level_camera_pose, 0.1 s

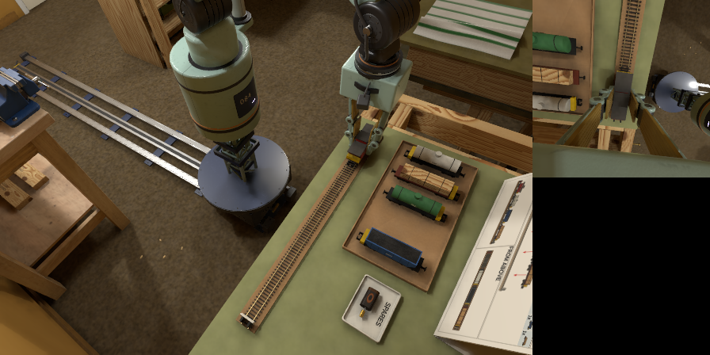R 171 714 581, 0 100 0, -82 0 57, 34. Camera 760, -9 82 56, 99 11 0
R543678395500600500418500557034

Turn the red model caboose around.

R543678395500600500418500557050
